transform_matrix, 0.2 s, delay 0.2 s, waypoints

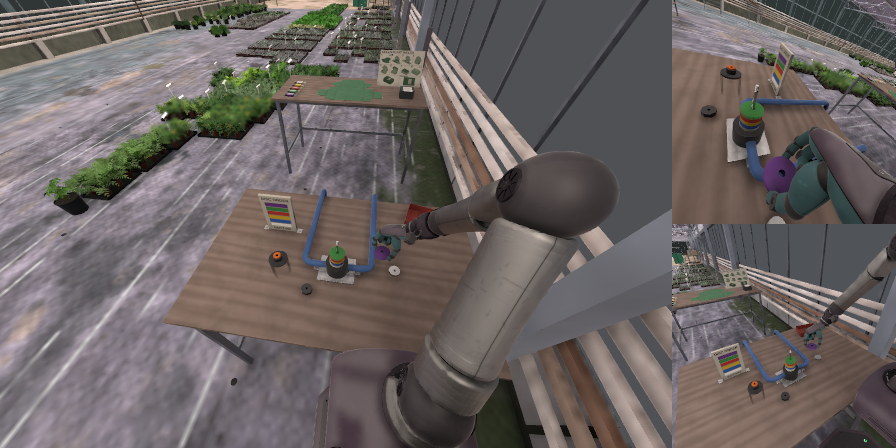R 472 36 134, -20 19 -96, 68 74 0, 31, tips 15 15 124, 15 77 125, 6 45 63, -11 43 56, -22 42 51. Base. Camera 20 160 777, 66 5 -75, 8 -100 0
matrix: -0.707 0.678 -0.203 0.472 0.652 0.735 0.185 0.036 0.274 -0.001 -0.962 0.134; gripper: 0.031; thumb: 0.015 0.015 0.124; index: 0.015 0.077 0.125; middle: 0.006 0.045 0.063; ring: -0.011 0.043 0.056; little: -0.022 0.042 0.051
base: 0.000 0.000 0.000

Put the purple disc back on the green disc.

matrix: -0.781 0.583 -0.225 0.468 0.561 0.812 0.159 0.134 0.275 -0.002 -0.961 0.201; gripper: 0.016; thumb: 0.017 0.033 0.121; index: 0.017 0.059 0.122; little: -0.021 0.041 0.051
